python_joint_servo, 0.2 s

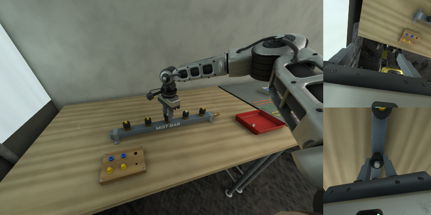R joints 113 34 -125 85 -68 71 119, 507 -204 73, 0 0 -100, 97 22 0, 31. L joints -17 137 43 87 135 -105 28, 380 299 373, 0 0 -100, 0 -100 0, 110. Torso joints 376. Base. Head -20 34. Camera 123 -30 417, 77 -28 -57, -34 -94 0
right.servo_j([1.966, 0.592, -2.178, 1.491, -1.195, 1.240, 2.081])
right.gripper.move(0.031)
left.servo_j([-0.301, 2.388, 0.746, 1.511, 2.356, -1.839, 0.491])
left.gripper.move(0.110)
torso.move(0.376)
base.move(0.000, 0.000, 0.000)
head.move(-0.352, 0.602)

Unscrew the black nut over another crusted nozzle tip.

right.servo_j([1.929, 0.611, -2.117, 1.491, -1.238, 1.276, 1.588])
right.gripper.move(0.021)
